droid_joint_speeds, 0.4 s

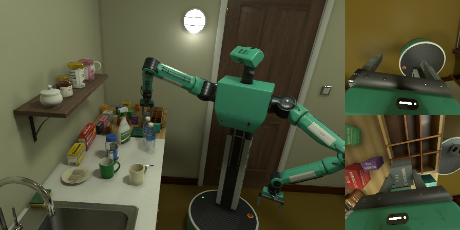R joints 128 48 98 107 73 49 7, 49 -732 1013, 0 0 -100, -43 90 0, 53. L joints 53 60 -116 119 -144 55 -98, 289 299 740, 0 0 -100, 0 -100 0, 110. Torso joints 750. Base. Camera 1565 221 1804, -83 -39 -41, -45 89 6

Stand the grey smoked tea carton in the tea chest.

[0.00, 0.02, 0.03, -0.01, 0.01, -0.03, -0.01, 0.59, 0.00, 0.00, 0.00, 0.00, 0.00, 0.00, 0.00, 0.00, 0.000, 0.000, 0.000, 0.000]
